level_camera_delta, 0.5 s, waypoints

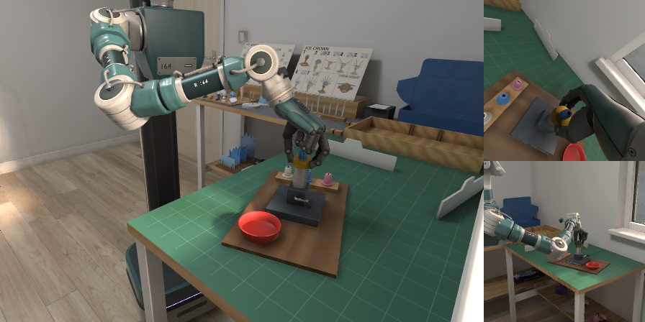R 144 243 602, -1 100 1, 93 1 -37, 33, tips 15 22 124, 24 71 126, 5 70 126, -10 42 56, -22 42 51. Camera 1179, 1 39 92, 100 -4 0

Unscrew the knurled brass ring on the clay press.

R502495500500389498485t502525493i498487497m501488495r500500500l500500500
